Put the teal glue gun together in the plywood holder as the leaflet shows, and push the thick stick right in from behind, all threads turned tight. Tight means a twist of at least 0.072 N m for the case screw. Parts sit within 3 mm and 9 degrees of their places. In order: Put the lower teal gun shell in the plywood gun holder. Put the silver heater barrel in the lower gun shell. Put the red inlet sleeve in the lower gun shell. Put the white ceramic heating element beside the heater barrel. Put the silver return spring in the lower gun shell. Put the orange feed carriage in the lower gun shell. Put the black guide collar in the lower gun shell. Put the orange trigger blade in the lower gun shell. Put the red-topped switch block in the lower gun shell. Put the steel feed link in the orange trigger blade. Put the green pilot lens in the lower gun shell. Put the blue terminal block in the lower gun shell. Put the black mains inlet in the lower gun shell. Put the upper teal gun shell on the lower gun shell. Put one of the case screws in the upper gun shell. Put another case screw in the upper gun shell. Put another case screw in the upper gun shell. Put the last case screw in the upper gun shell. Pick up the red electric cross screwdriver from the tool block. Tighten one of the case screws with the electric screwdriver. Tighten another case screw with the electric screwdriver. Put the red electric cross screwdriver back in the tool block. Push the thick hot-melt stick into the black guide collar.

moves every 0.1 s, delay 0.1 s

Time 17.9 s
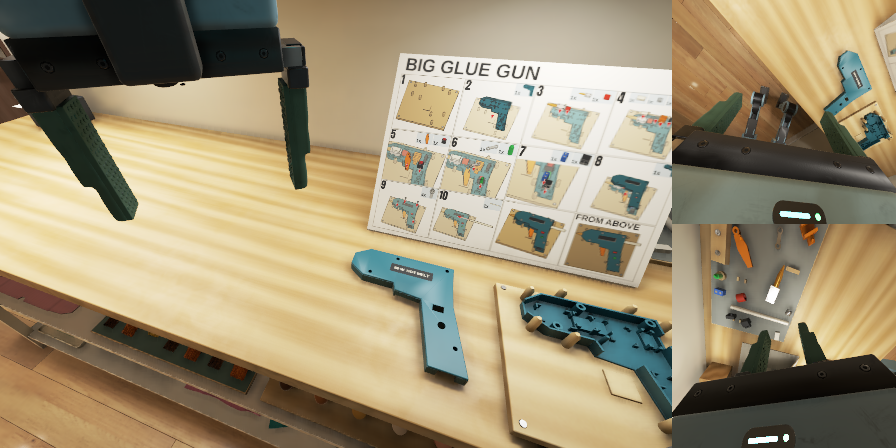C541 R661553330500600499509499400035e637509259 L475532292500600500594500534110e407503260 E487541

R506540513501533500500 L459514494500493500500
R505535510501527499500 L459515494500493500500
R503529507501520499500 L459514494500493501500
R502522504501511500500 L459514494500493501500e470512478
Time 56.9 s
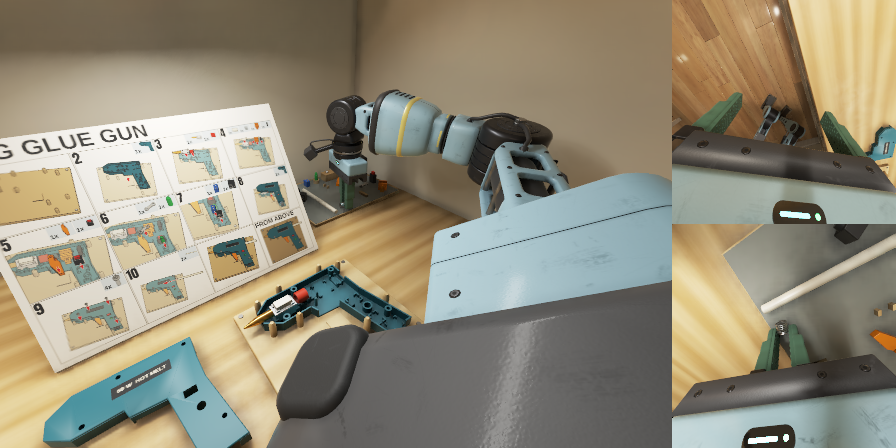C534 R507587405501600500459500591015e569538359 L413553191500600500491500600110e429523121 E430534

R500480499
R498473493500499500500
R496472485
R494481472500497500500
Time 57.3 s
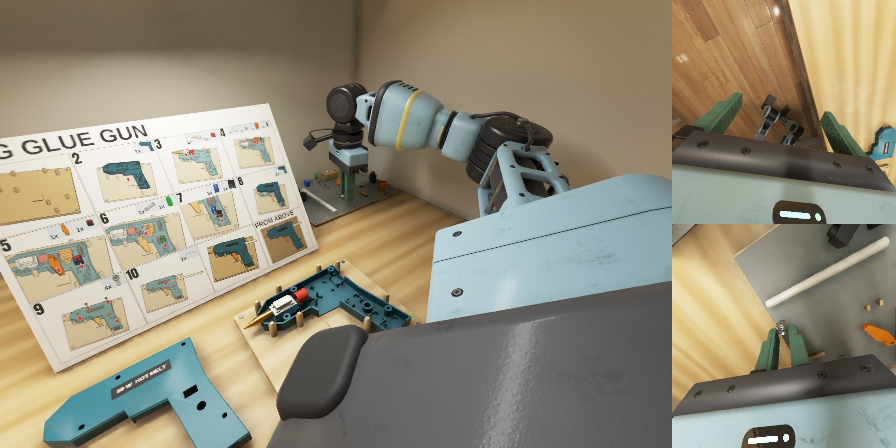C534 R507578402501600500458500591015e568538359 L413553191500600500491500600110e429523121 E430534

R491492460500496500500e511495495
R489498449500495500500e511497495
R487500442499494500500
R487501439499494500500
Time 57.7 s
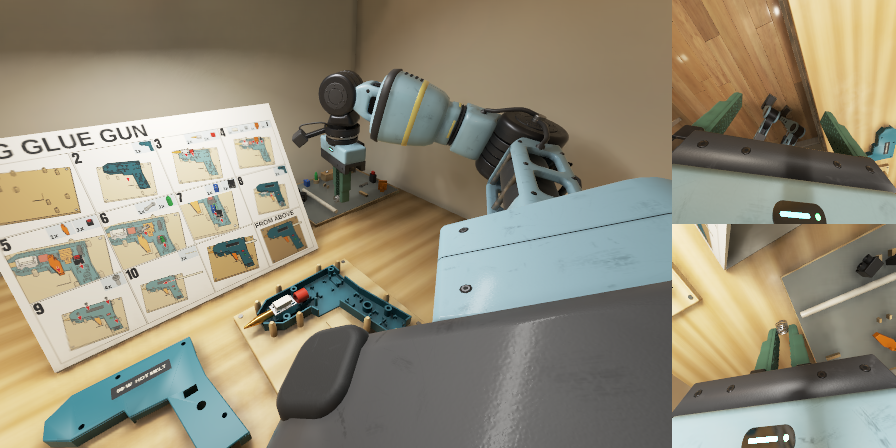C534 R503574384501600501452499588015e573536357 L413553191500600500491500600110e429523121 E430534

R486501438499494500500
R486501437499494500500
R487501438499494500500
R488500442499494500500
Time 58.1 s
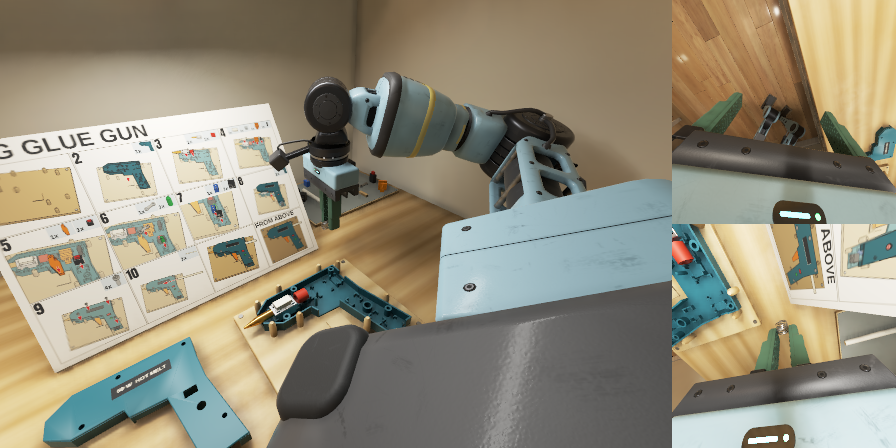C534 R497575357501600502444499583015e571537359 L413553191500600500491500600110e429523121 E430534

R488501448499494500500
R490503458499496500500
R493506468499497500500
R496509480
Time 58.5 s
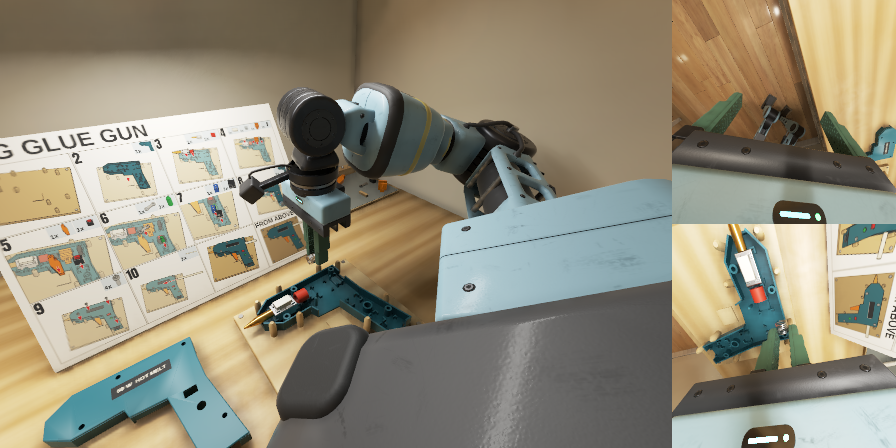C534 R493576336501600502438499579015e560542362 L413553191500600500491500600110e429523121 E430534

R498512491499499500500
R499508497
hold
R500500500
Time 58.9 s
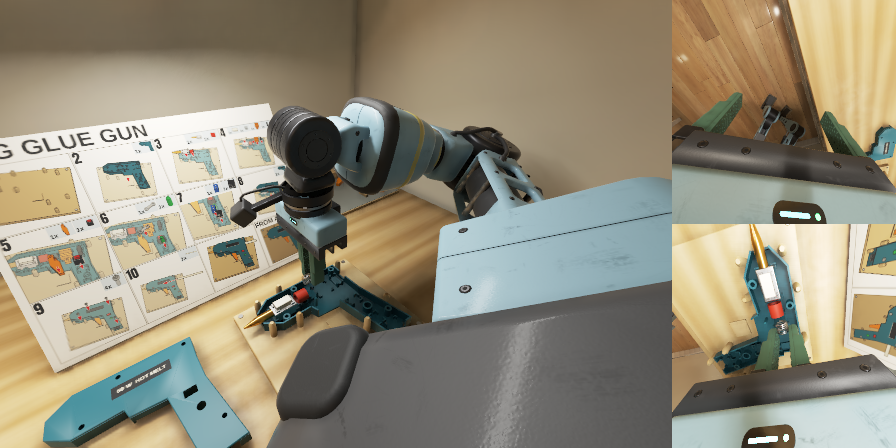C534 R492579332501600501437499578015e559543363 L413553191500600500491500600110e429523121 E430534

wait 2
R501502499
R502504498
R503505498500500501500
R502505499
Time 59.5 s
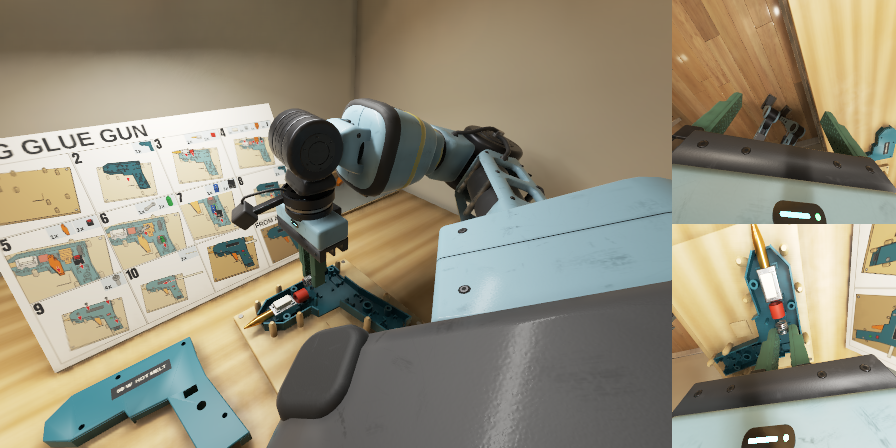C534 R492580332500600501437499578015e561542362 L413553191500600500491500600110e429523121 E430534

R501505500
R500505500
R500506500
R500505500
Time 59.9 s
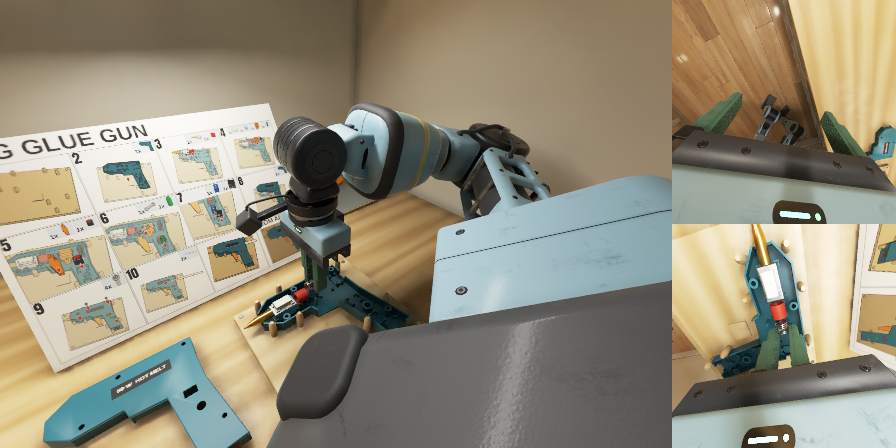C534 R493583331500600501437499578015e562542362 L413553191500600500491500600110e429523121 E430534

R500504500
R500503500
R500503500
hold
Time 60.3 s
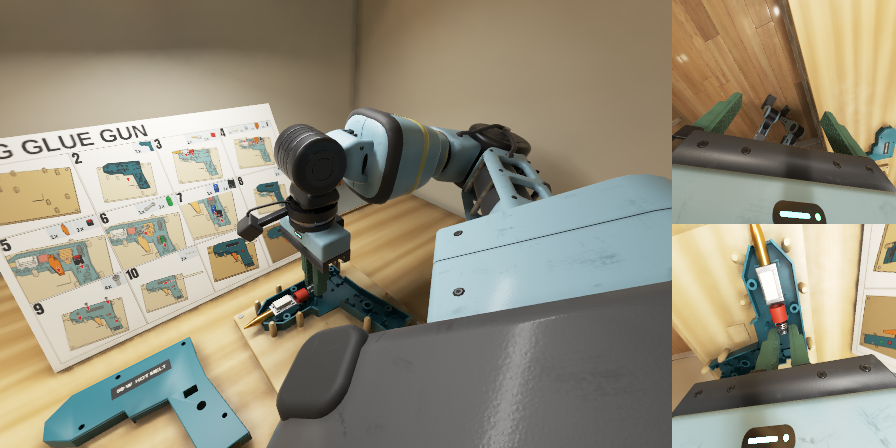C534 R493584332500600501437499578015e563541362 L413553191500600500491500600110e429523121 E430534

hold
R500502500499500500510
R500502500499500500503
R500497499
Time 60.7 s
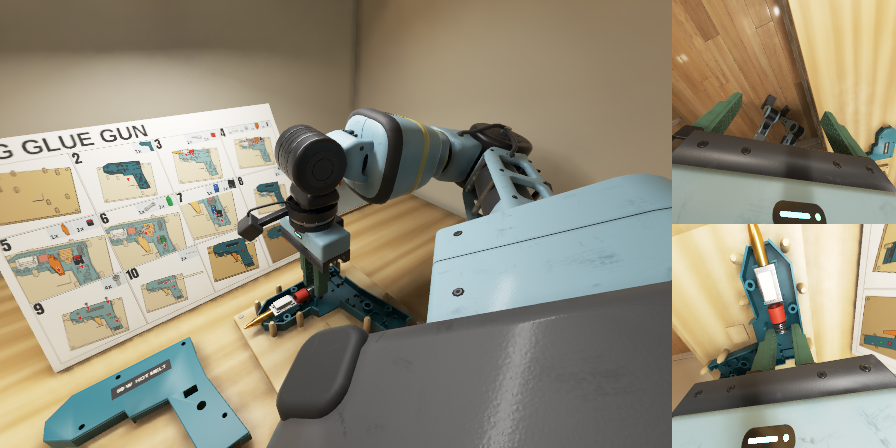C534 R493585332500600500437500578018e563541362 L413553191500600500491500600110e429523121 E430534

R500487500
R501478502
R502472507501500500500
R505472517501501499518
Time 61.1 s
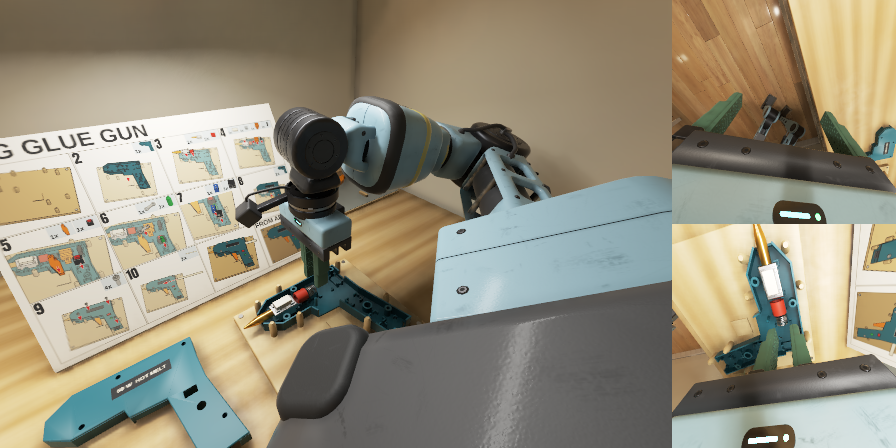C534 R493576333500600501437499578018e562541362 L413553191500600500491500600110e429523121 E430534

R510475531501502499500
R516479545501503499500e525488491
R520482556501505498500
R522488562502508497500
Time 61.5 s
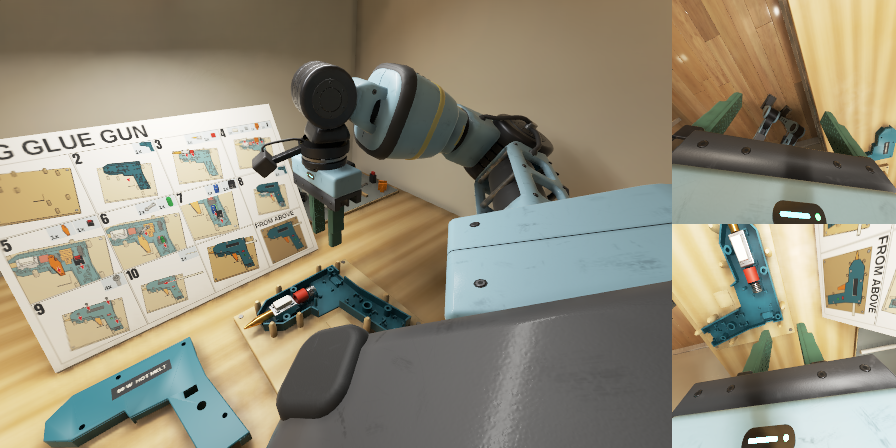C534 R499567351501600501441500581036e570537359 L413553192500600500491500600110e429523121 E430534

R523497564503510496500
R523502565503512495500e512480491
R524505565503513495500e505472492
R524506565504513495500e499472494
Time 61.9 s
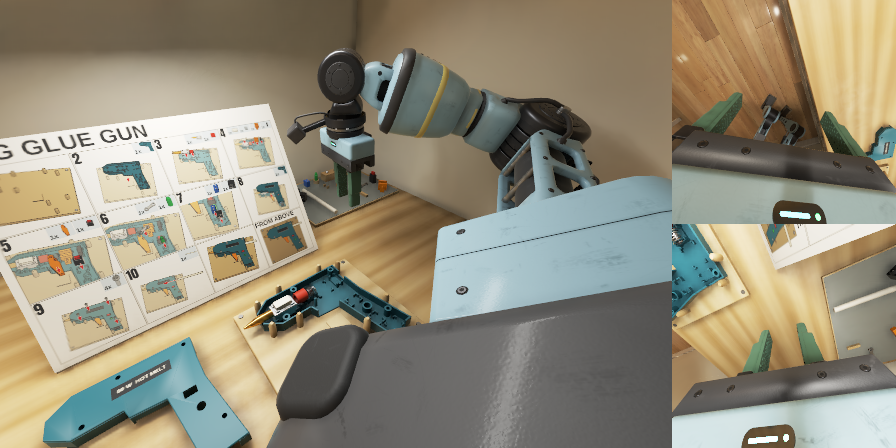C534 R510566379509600503456501590036e576529355 L413553191500600500491500600110e429523121 E430534

R524506565504514494500e490474498
R522506563504514494500e483488505
R520507557503515494500e477505512
R519509550503515493500e475518515
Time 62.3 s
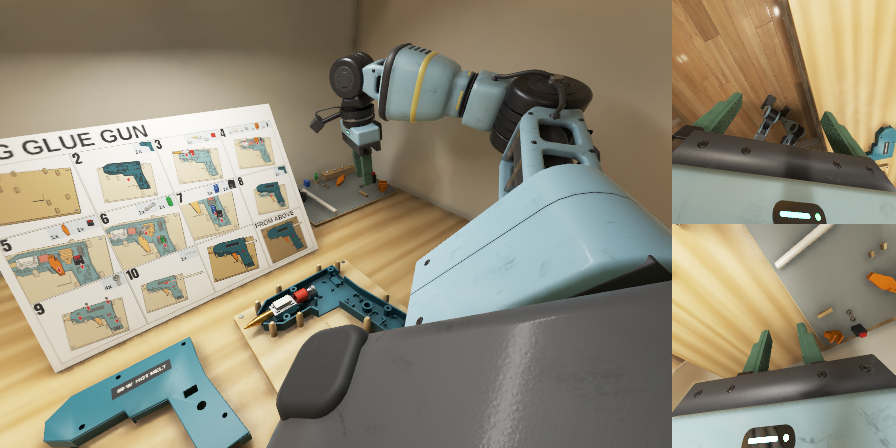C534 R519568406518598504477500597036e569524357 L413553191500600500491500600110e429523121 E430533

R515509538502513494500
R511507525501510495500
R510506519501509496500
R509506518501508496500e483487502
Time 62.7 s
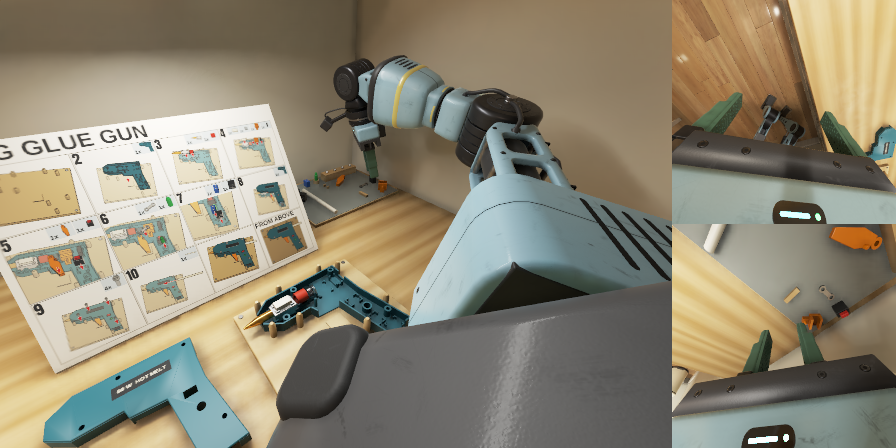C534 R525571419525597501493501600036e561530361 L413553191500600500491500600110e429523121 E430534

R508505518501508496500e480482501
R508505518501508496500e476484501
R508506517501508497500e474489503
R508506517501508497500e471494503
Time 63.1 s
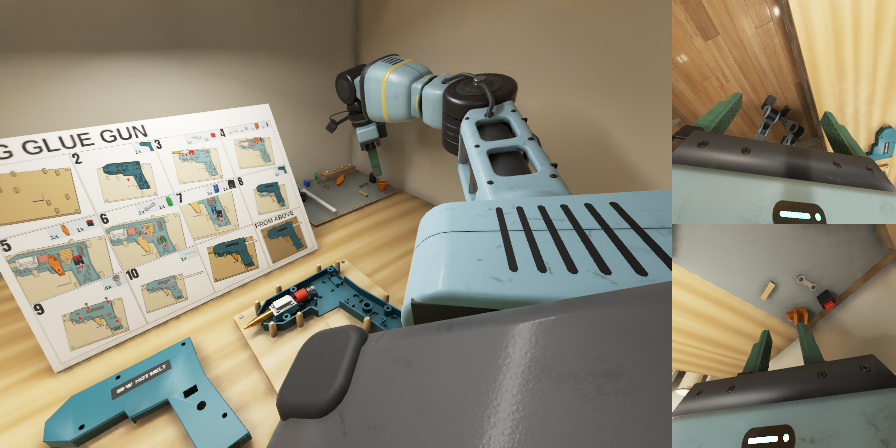C534 R528573427531595498506500600036e550523361 L413553191500600500491500600110e429523121 E430534

R508506517500508497500e465500503
R506509513500506497500
R503513507501503498500
R502511503
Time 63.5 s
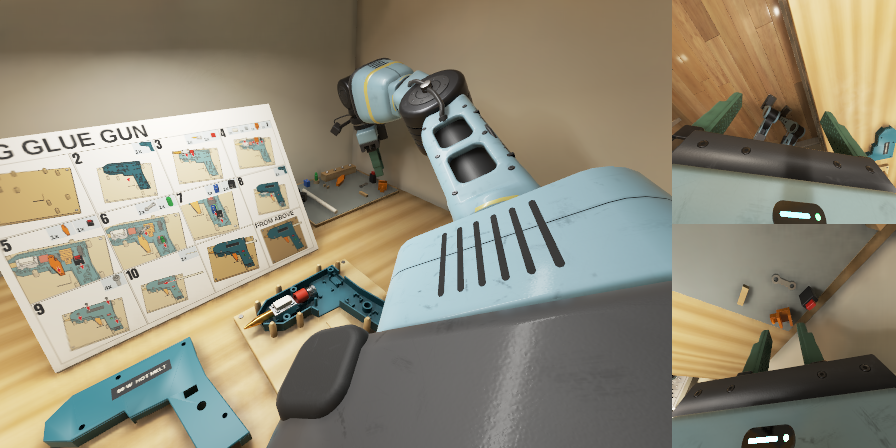C534 R530577432534594495515499599036e539525362 L413553191500600500491500600110e429523121 E430534

R501505501
hold
hold
R498506500499500500493
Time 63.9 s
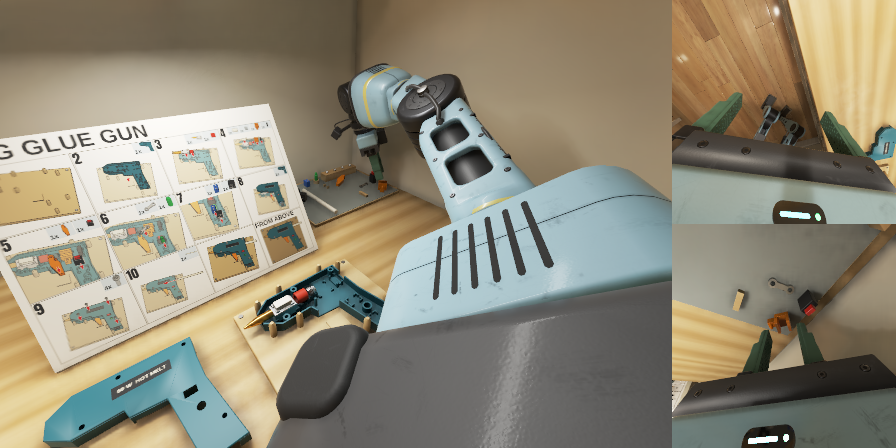C534 R530579432534594496515499599036e539525363 L413553191500600500491500600110e429523121 E430534

R497512500499499500500
R497514500
R499511499
R500507499
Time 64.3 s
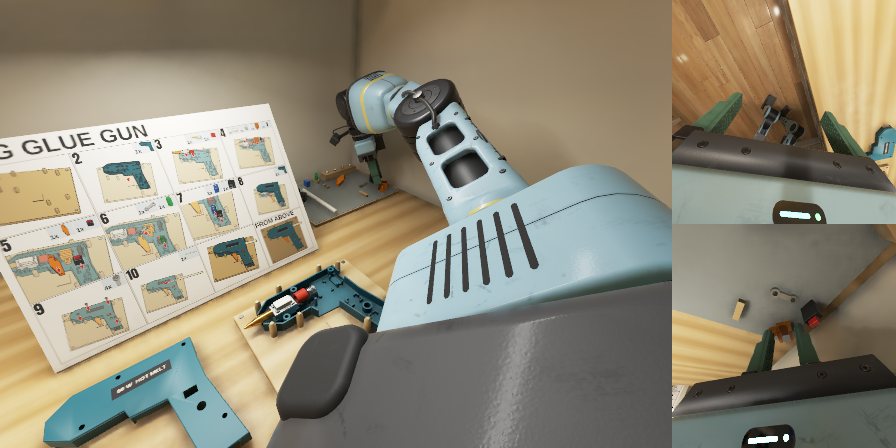C534 R529584432534594495514500599029e538527363 L413553191500600500491500600110e429523121 E430534

hold
hold
R500499500500500500489
hold
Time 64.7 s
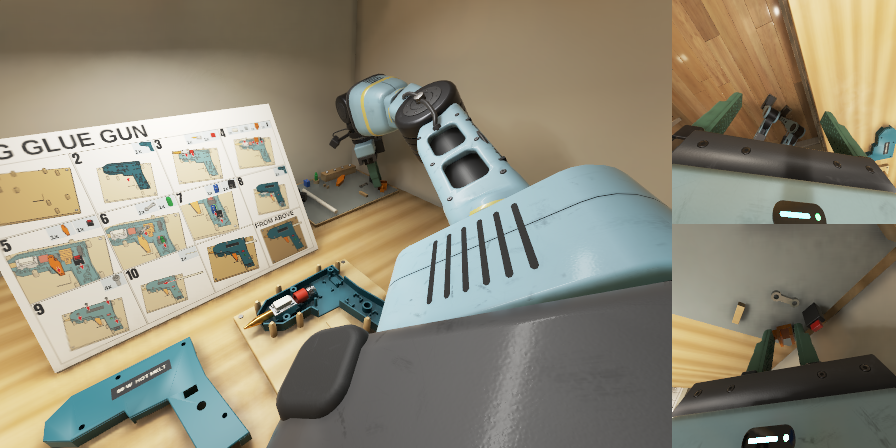C534 R529584432534594495514500599023e539528363 L413553191500600500491500600110e429523121 E430534

hold
R500500500500500500495
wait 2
R500490501
R500480499
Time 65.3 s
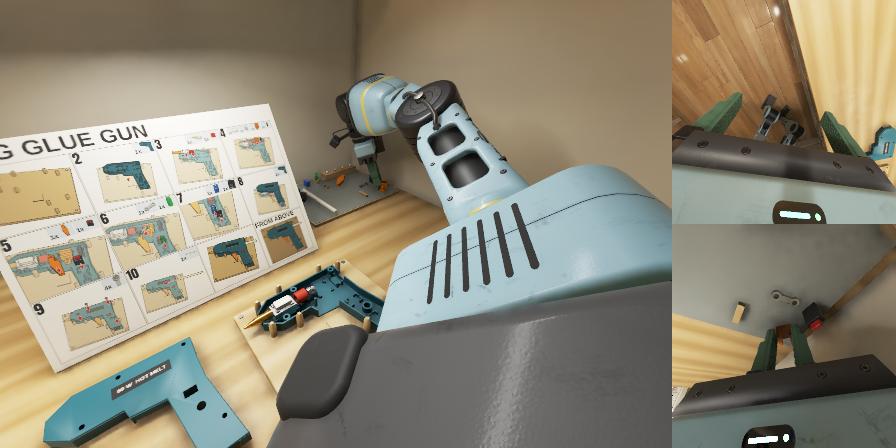C534 R529583432534594495514500599021e538527363 L413553191500600500491500600110e429523121 E430534

R496474492500499500500
R493474484500498500500
R491482477499497500500
R489492472499496500500
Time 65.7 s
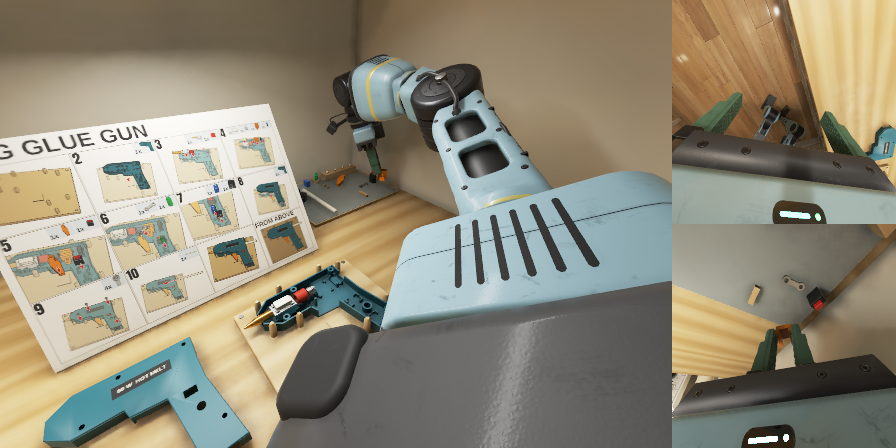C534 R527573426534594496511500599021e546521361 L413553191500600500491500600110e429523121 E430534

R487496470500496500500e527493494
R483494463500495500500e522485491
R481493454499493500500e521482489
R479494447499491500500e520483488
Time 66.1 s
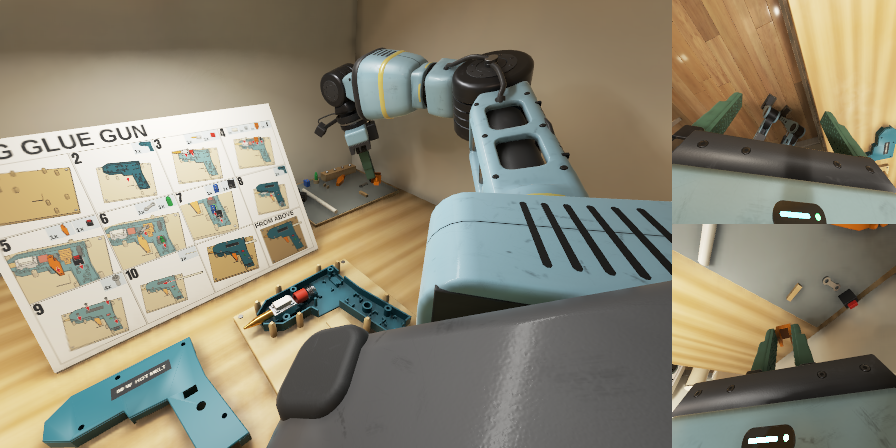C534 R520570409535594500502499600021e558515357 L413553191500600500491500600110e429523121 E430534

R478496443499489500500e517486489
R476497440498487500500e512488491
R476498438498485500500e507489493
R476499438499484501500e502491495
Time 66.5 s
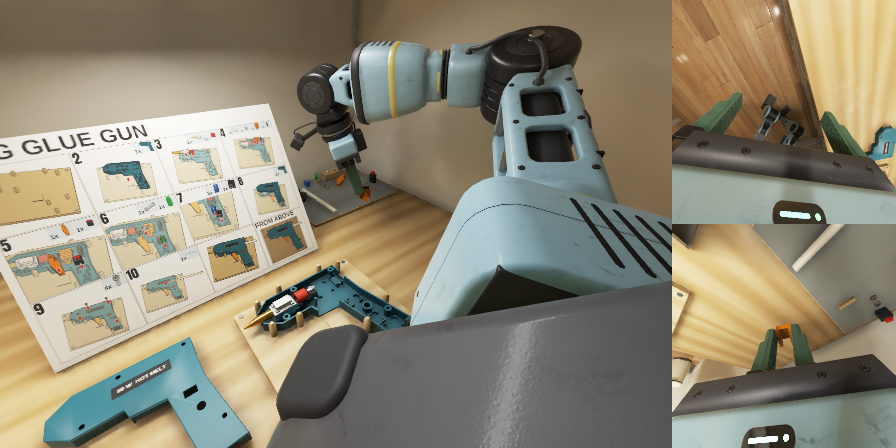C534 R511569384535594507482499598021e563510353 L413553191500600500491500600110e429523121 E430534

R476499439499484501500e496492497
R475499439498484500500e488491499
R475500439498484500500e480487499
R476501441499484500500
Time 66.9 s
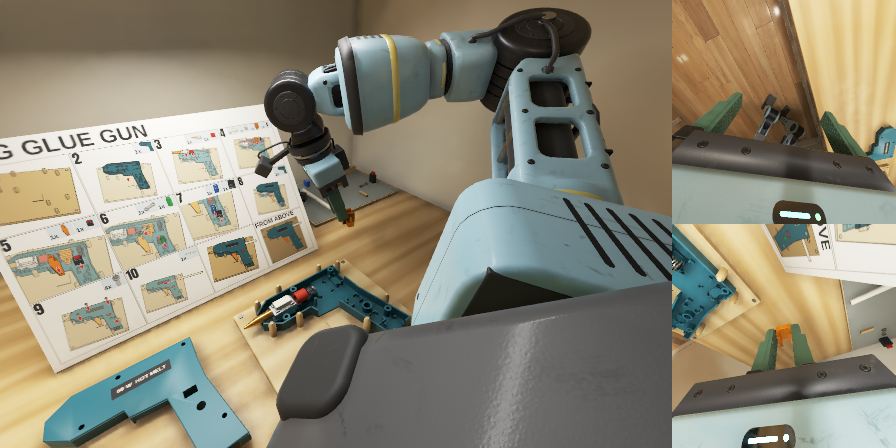C534 R500569357532594515458499591021e559505352 L413553191500600500491500600110e429523121 E430534

R478501444499485500500
R482506451498487500500
R486515461498489501500e474493499
R491520474498491501500e479501503
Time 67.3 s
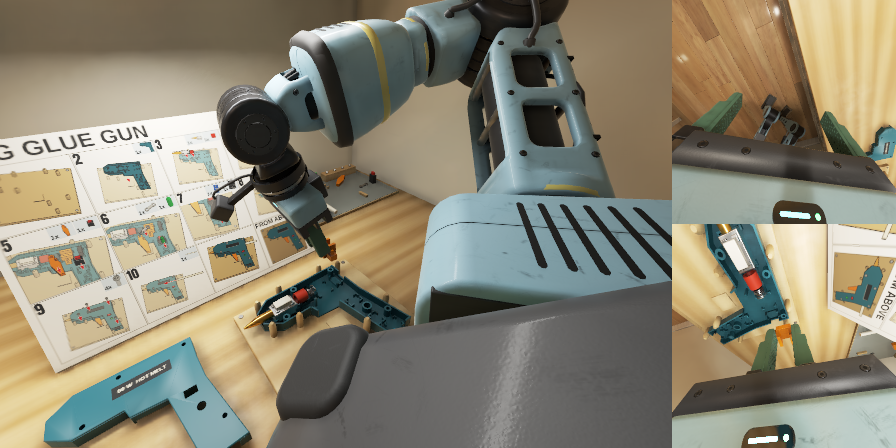C533 R493572336528593522441499581021e546498350 L413553191500600500491500600110e429523121 E430534

R496519487e485503502
R498514495499498500500e491503502
R499507498
hold
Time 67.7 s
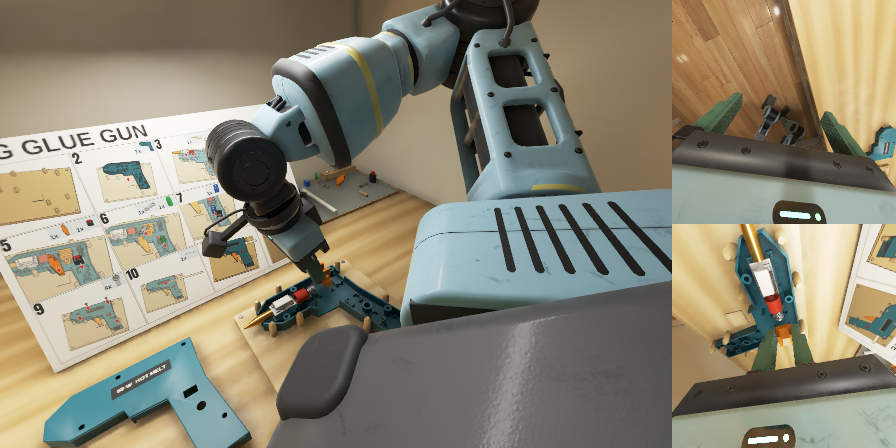C534 R492578332527594522437500577021e542499351 L413553191500600500491500600110e429523121 E430534

hold
hold
R501502499
R502504498501500500500
R502505497
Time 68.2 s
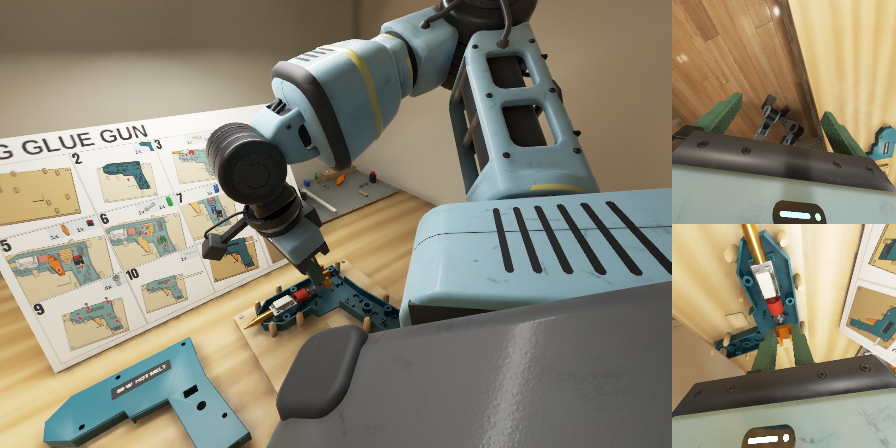C534 R492578332527594522437500578021e542499351 L413553191500600500491500600110e429523121 E430534

R501505498501500500500
R500505499
R500505500
R500505500
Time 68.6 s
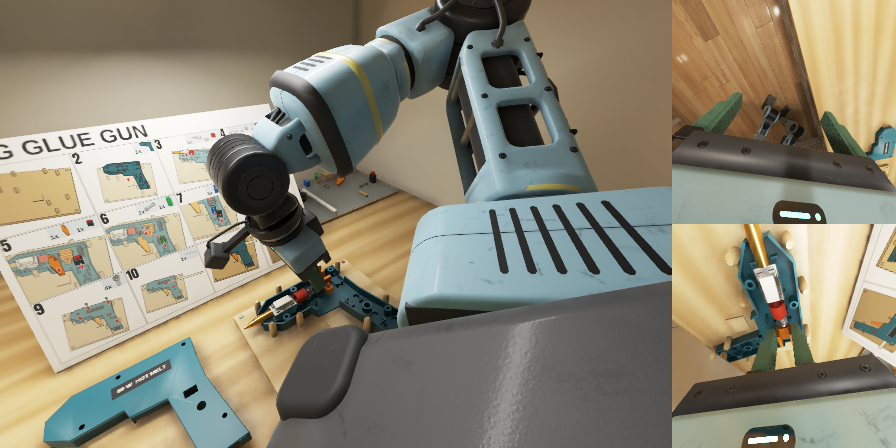C534 R493581331527593523437499577021e540499351 L413553191500600500491500600110e429523121 E430534

R501506500
R501505500
R500504500
R500500500
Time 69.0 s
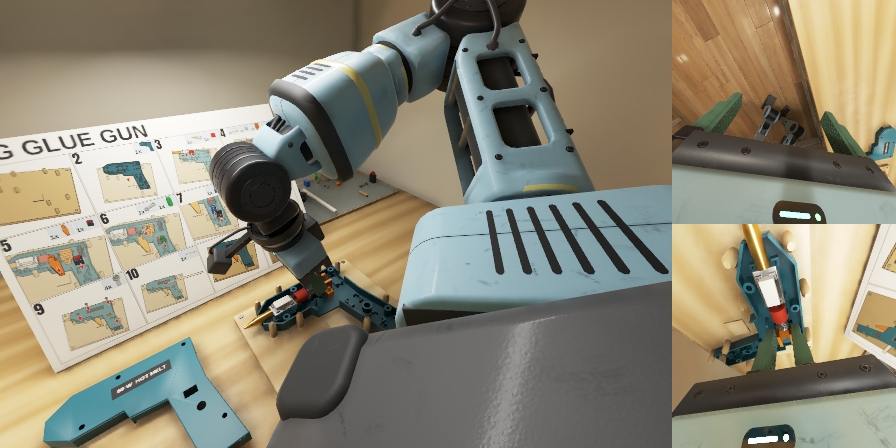C534 R493582331527593523437499578021e539499351 L413553191500600500491500600110e429523121 E430534

hold
hold
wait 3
R499500500
R499501501
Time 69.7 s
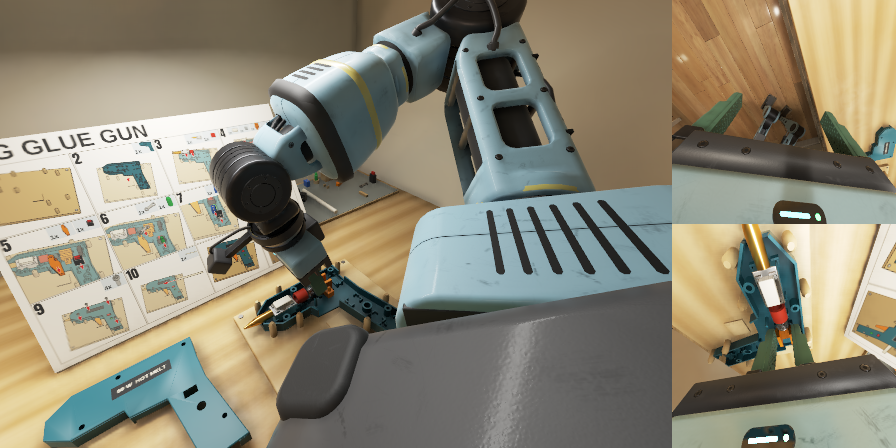C534 R493582331527593523437499578021e540499351 L413553191500600500491500600110e429523121 E430534

R499501501
R499501501
hold
R499501500
R499501499
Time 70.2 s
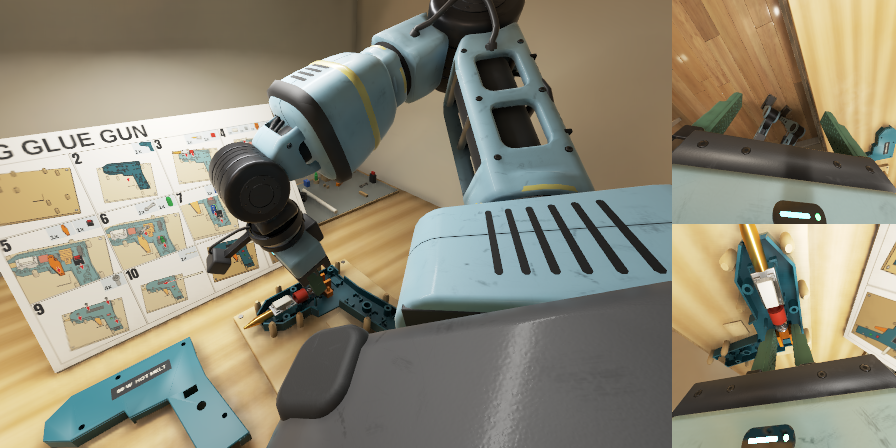C534 R492583332527593523437499578021e539499351 L413553191500600500491500600110e429523121 E430534

R500501499
R501501499
R502501500
R501501500
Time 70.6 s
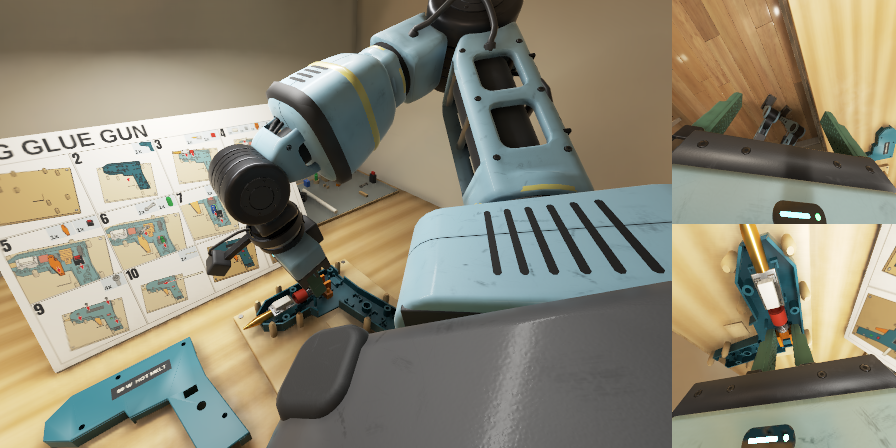C534 R492583331527593523437499577021e539499351 L413553191500600500491500600110e429523121 E430534

R501501501
R500502501
hold
R499502501
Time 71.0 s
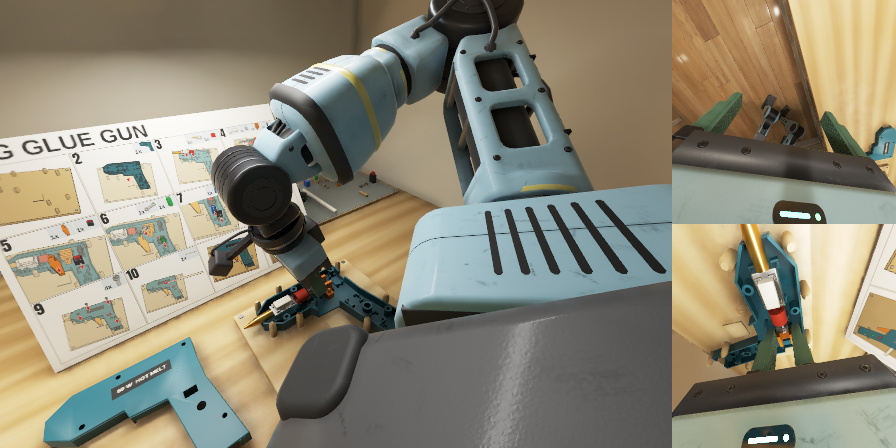C534 R493583332527593523437499578021e539499352 L413553191500600500491500600110e429523121 E430534

R499501500
hold
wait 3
R500501500500500500510
R500501500500500500504
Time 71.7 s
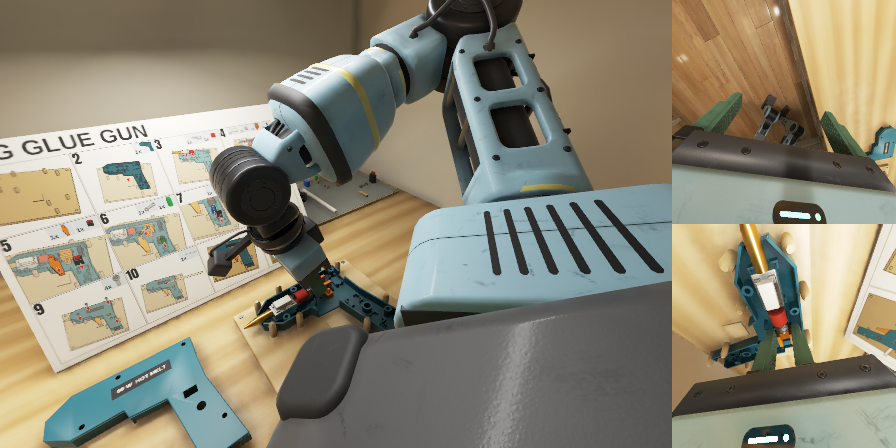C534 R493583332527593523437499578024e539499351 L413553191500600500491500600110e429523121 E430534

R500499500
R500491500
R500482501
R501478504499502501500
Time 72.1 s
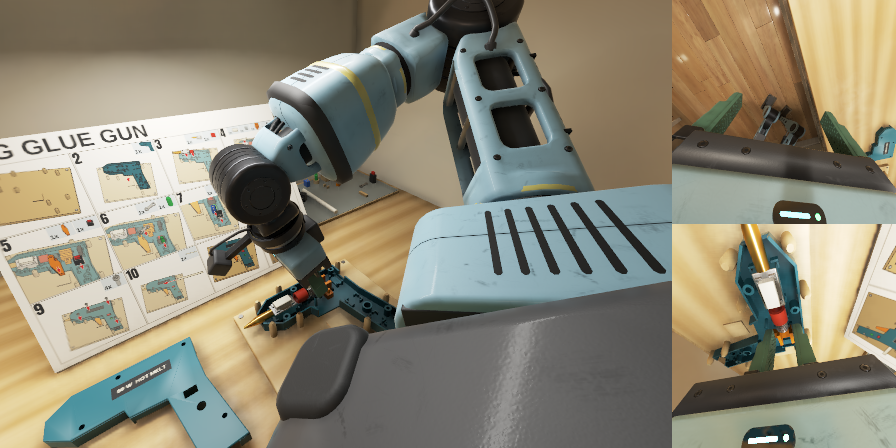C534 R493581332527593523437499577025e541498351 L413553191500600500491500600110e429523121 E430534

R502481506499504501500
R502489504
hold
R500500500
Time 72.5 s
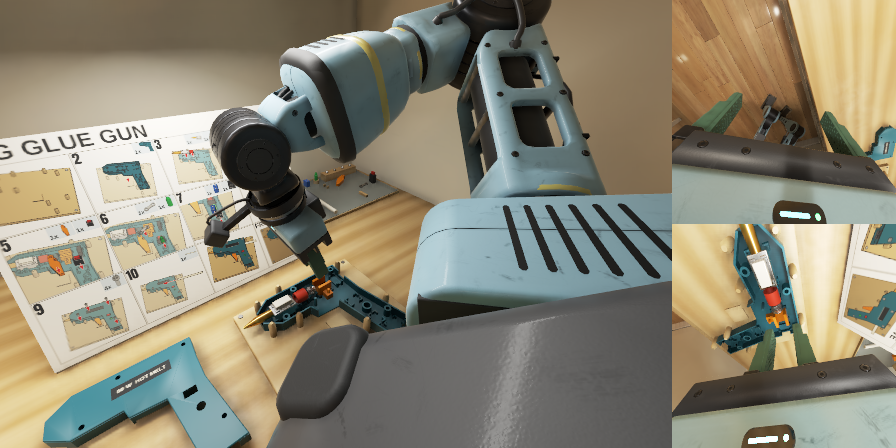C534 R493574333527594521440499580025e545499351 L413553191500600500491500600110e429523121 E430534

hold
hold
Re502514509
Re502526516
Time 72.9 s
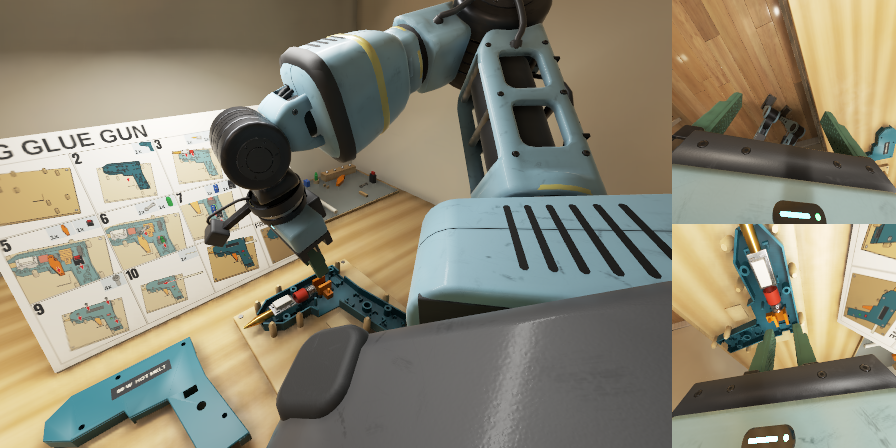C533 R493574333527594522439499580025e546501352 L413553191500600500491500600110e429523121 E430534

Re501526515
Re500525513
Re500524512
Re499524511
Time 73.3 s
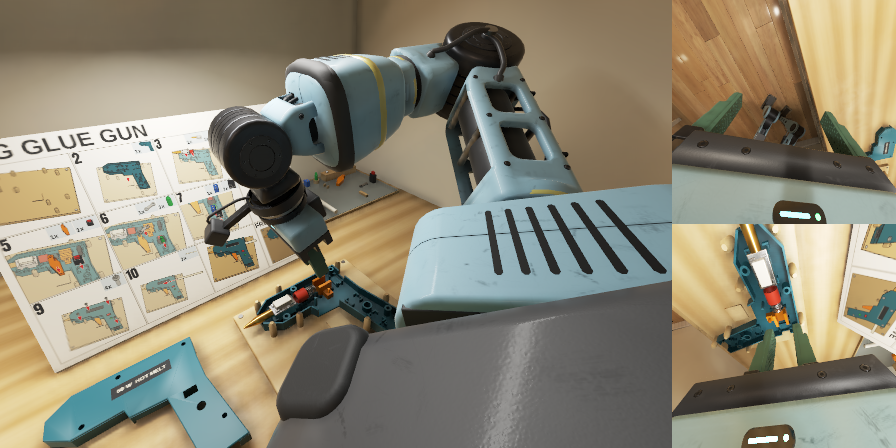C534 R493574333527594522439499580025e546512358 L413553191500600500491500600110e429523121 E430534

Re499521509
hold
R500500500
R500499500500500500500
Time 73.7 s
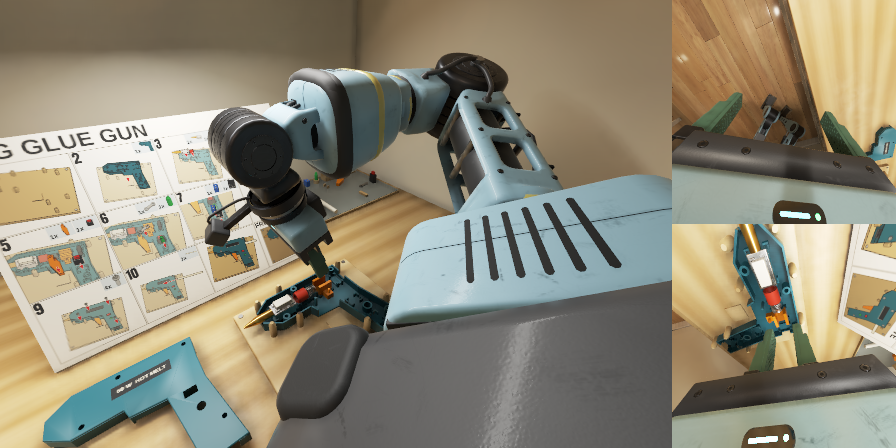C534 R493574333527594522439499580025e545518360 L413553191500600500491500600110e429523121 E430534

hold
hold
R502500507499505501497
R505500516498510503500
R508501529497517506500
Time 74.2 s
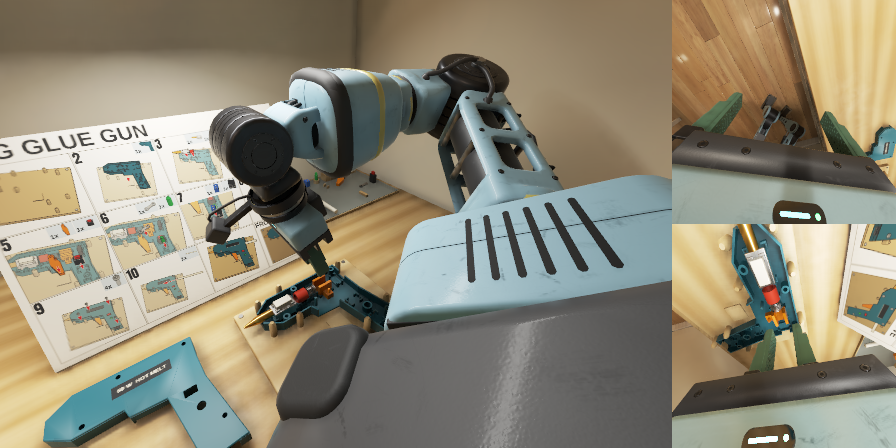C533 R494574336527594519444499583022e549522361 L413553191500600500491500600110e429523121 E430534

R509501536496522508500
R506501526497517506500
R503500513499508502500
R501499507501504501500
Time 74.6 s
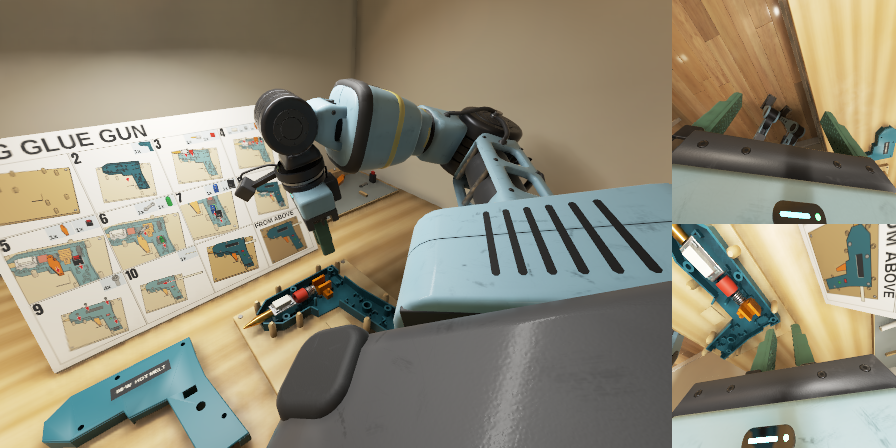C534 R497574347521597508466500594022e558537362 L413553191500600500491500600110e429523120 E430534

R501500506501503501500
R502500507500504501500
R501500507500504501500e503504499
R500500507500503501500e503504500
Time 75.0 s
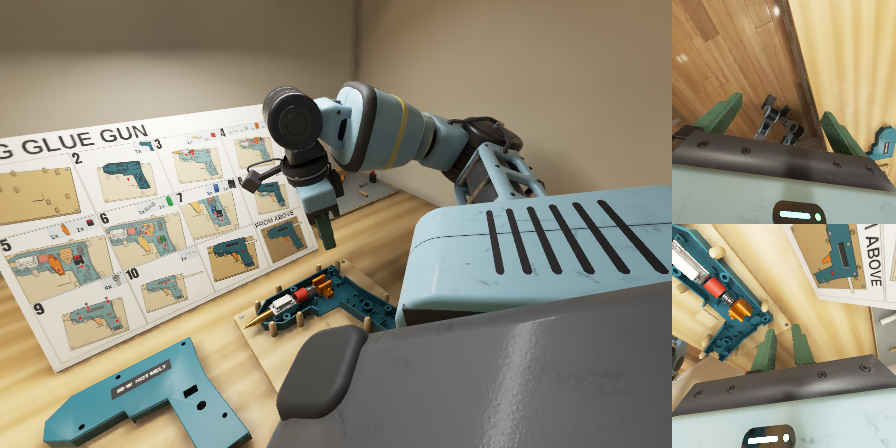C534 R497574350520598507472499596022e559540362 L413553191500600500491500600110e429523121 E430534

R500500506500503501500e502506500
R500500505499503501500e501507500
R500499506500503501500e500503500
R501499507500503501500
